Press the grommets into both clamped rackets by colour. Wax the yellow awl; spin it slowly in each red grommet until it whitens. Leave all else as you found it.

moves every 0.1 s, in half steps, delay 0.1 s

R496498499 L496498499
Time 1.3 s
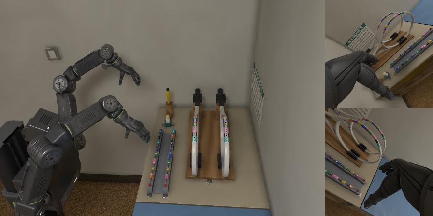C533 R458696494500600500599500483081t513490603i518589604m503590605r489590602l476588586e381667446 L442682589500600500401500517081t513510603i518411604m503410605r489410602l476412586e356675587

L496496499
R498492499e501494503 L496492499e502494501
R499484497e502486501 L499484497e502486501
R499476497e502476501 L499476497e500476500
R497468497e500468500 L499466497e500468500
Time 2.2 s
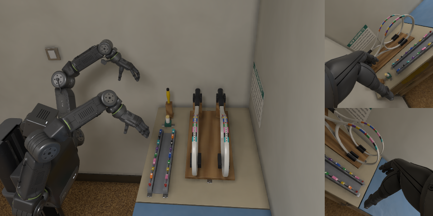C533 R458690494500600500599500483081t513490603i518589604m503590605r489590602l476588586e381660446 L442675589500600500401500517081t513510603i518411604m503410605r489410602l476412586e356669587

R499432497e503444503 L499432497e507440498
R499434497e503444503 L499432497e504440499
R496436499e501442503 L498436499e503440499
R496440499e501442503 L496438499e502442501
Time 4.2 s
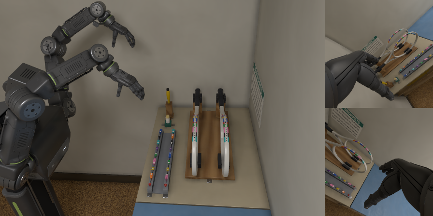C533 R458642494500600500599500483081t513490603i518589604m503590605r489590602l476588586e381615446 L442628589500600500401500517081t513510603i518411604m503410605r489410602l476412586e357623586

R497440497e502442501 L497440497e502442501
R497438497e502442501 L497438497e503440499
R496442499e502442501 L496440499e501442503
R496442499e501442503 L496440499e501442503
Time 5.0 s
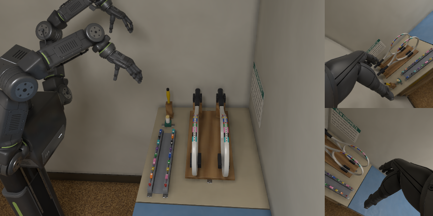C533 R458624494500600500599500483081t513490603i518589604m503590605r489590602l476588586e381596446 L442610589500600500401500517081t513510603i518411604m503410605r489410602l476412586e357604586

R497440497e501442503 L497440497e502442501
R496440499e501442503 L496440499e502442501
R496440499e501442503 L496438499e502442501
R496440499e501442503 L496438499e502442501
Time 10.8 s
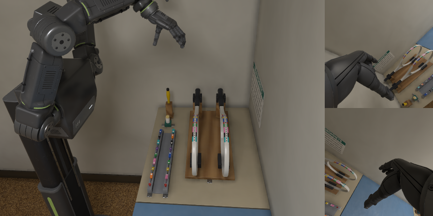C533 R499591491500600500598500478081t513490603i518589604m503590605r489590602l476588586e419561446 L488576586500600500402500522060t513510603i513412604m505463566r491466563l482468564e402570588

Lm500500498r500500496l500500494
L494498498m500500499
L493502508500498500500l501500498
L489514530499496497500
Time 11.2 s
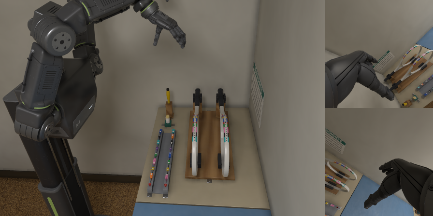C533 R499591491500600500598500478081t513490603i518589604m503590605r489590602l476588586e419561446 L488576587500600500402500522060t513511603i513412604m505463563r492466556l482468553e402570588

L483532564497492497500l500500499e481526529
L477556598493488495500e469544544
L468586629491484497500l500499499e462562556
L466622645488484498500e460584568
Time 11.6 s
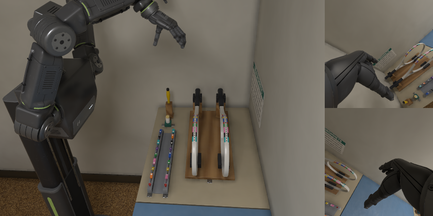C533 R499591490500600500598500478081t513490603i518589604m503590605r489590602l476588586e419561446 L486582597502600497402502517060t513511603i513412604m505463563r492466555l482468551e399573592

L467660648487486500500e462604575
L476698634487492502500
L491730605488500504500e483636577
L513752564489510507500e502646571
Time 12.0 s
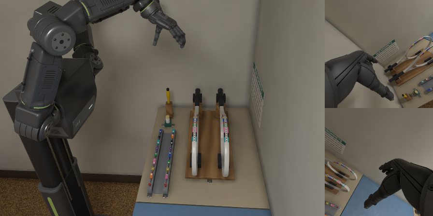C533 R499591491500600500598500478081t513490603i518589604m503590605r489590602l476588586e419561446 L482603617503600491401504510060t513511603i513412604m505463563r492466555l482467550e393588603

L534760517493522508500e523652564
L554754469495534507500e545646553
L570734426501544504500e564632540
L578704392506550500500e573616529
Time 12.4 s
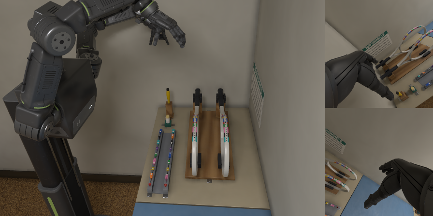C533 R499591491500600500598500478081t513490603i518589604m503590605r489590602l476588586e419561446 L487647624498599484402501521060t513511603i513412604m505463563r492466555l482467550e394611614

L578670373511554498500e582598520
Re502500505 L573634365515554493500e584576509
Re502502507 L565602370516552491500e582556502
L553574385517548489500e573538497
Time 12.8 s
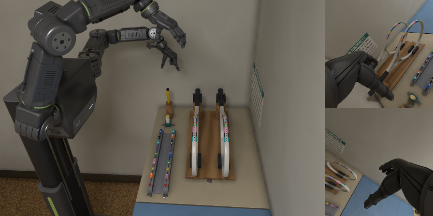C533 R499591491500600500598500478081t513490603i518589604m503590605r489590602l476588586e419561446 L499675605495599490412501548060t513511603i513412604m505463563r492466555l482467550e406628618

L539552406514540490500e562528495
L526534429512530491500e546516496
L515520454508520495500e531510496
L505510474
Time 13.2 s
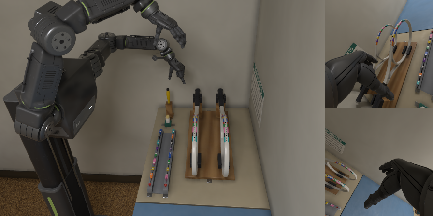C533 R499591491500600500598500478081t513490603i518589604m503590605r489590602l476588586e419561446 L506683591499600498424500566060t513511603i513412604m505463563r492466555l482467550e416633617

hold
hold
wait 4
L495496496
hold
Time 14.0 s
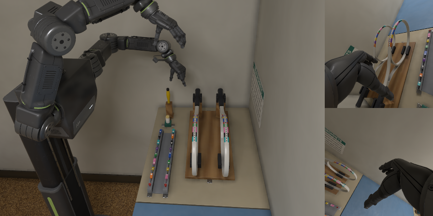C533 R499591491500600500598500478081t513490603i518589604m503590605r489590602l476588586e419561446 L507684589500600500427500568060t513511603i513412604m505463563r492466555l482467550e418634617

hold
L496496499
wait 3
R496498494 L484490475t500495501i500506501
R493498489e507502488 L471486447t500491500i500511495
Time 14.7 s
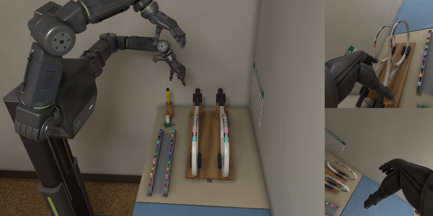C533 R499591491500600500598500478081t513490603i518589604m503590605r489590602l476588586e419561446 L506684589500600500427500568060t513511603i513412604m505463563r492466555l482467550e418634617

R492498480e506500477 L462500407501504498500t500489495i500512491
R490500469e508500467 L459520379501508498500t500487489i500509488
R492500459e507500458 L458540359500512500500t500489488i501508490
R491500450e506502449 L459552351500512500500t500489491i501510494
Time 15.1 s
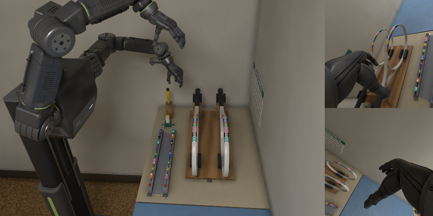C533 R499591489500600500598500478081t513490603i518589604m503590605r489590602l476588586e419561443 L502684578500600501428500569039t513497599i513428597m505463563r492466555l482467550e416634617

R492500442e499500444 L457558350497514501500t501489496i501510498
R489500436 L457562350498514499500t501490498i501510499
R488498429 L454566353498516499500t501490499i500505500
R485498424 L451570354498516499500t500496500i500501500
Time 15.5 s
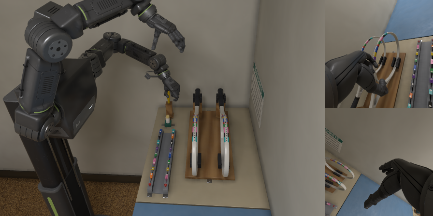C533 R498591480500600500598500478081t513490603i518589604m503590605r489590602l476588586e419561434 L496693555500600501432499574019t514483591i514440592m505463563r492466555l482467550e424633616

R485498420 L448572357498518499500t500497499i501507497m500500499r500500499l500500499
R486498416 L447576359498518499500t499505500i500502500m501500500r500501500
R487498414 L446582363498518499500t501500500m500500501
R485498413e475504442 L444586367498516499500t501493498i501506498m500500499r500500499e620542427
